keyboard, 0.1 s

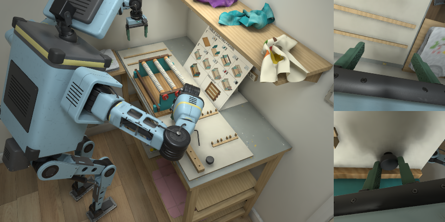R 74 956 914, -24 94 25, -72 0 -69, 34. L -153 821 1430, -1 100 0, -91 -1 -41, 97. Base. Camera 992, 2 71 70, 100 -3 0

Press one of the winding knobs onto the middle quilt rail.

R> x34 L> z13
